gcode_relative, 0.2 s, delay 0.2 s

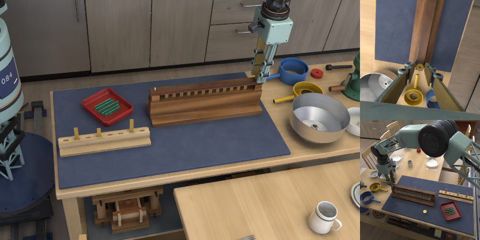R 1032 221 165, 0 0 -100, -53 85 0, 35. Base. Camera 1019 -1042 1081, -14 70 -69, 96 27 8

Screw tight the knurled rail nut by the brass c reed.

G91 G1 X0.0 Y-0.4 Z-0.1 A0.0 B0.0 C17.7 S35.3
